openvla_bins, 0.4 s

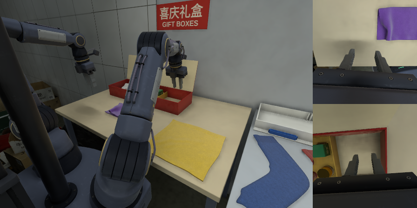R 125 -105 916, 17 78 60, 82 23 -52, 30. L -353 -110 853, 12 84 53, 76 27 -59, 48. Base. Camera 433, -3 -90 -44

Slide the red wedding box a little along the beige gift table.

161 150 110 123 127 132 69 128 128 128 128 128 128 111 128 128 128
